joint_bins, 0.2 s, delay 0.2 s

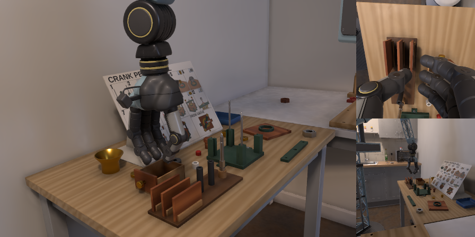R joints -60 50 1 112 -4 18 18, 345 518 950, 0 -1 -100, 68 73 0, 12, tips 0 -19 176, 30 16 178, 0 16 178, -30 16 178. Torso joints 723. Base. Camera -302 478 1212, 96 0 -28, -2 -100 -6

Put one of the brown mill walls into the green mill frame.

128 129 128 128 128 127 128 20 128 128 128 128 128 128 128 128 128 128 128 128 125 128 128 128
